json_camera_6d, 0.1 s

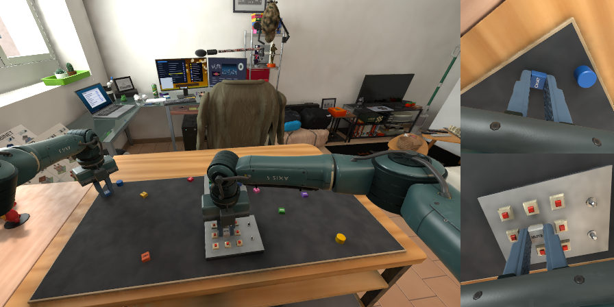R -11 208 509, 0 85 53, 99 -8 12, 18. L -440 136 670, 0 85 53, 63 -41 66, 18. Base. Camera 496, 0 -85 -53
{"right": {"position": [-0.011, 0.208, 0.509], "rotation": [-0.140, -0.527, 0.838, 0.990, -0.079, 0.116], "gripper": 0.018}, "left": {"position": [-0.440, 0.136, 0.670], "rotation": [-0.778, -0.336, 0.531, 0.628, -0.411, 0.661], "gripper": 0.018}, "base": [0.000, 0.000, 0.000]}

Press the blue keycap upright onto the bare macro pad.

{"right": {"position": [-0.011, 0.218, 0.515], "rotation": [-0.140, -0.524, 0.840, 0.990, -0.078, 0.116], "gripper": 0.000}, "left": {"position": [-0.440, 0.126, 0.665], "rotation": [-0.778, -0.335, 0.532, 0.629, -0.410, 0.661], "gripper": 0.000}, "base": [0.000, 0.000, 0.000]}
